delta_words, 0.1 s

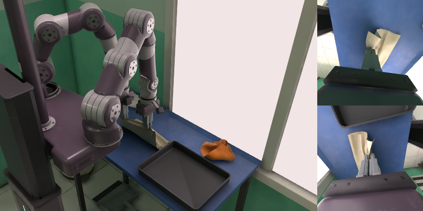R -36 912 1151, -2 100 2, -70 0 -72, 6. L -146 925 1230, 5 100 -4, 68 -1 73, 2. Base. Camera 1041, 1 58 82, 100 -1 0

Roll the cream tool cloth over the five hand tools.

R right 18 up 5 away 17 tipaway 1 ccw 1 tipleft 1 close 1 L right 2 down 1 tipaway 0 close 2 B500500500
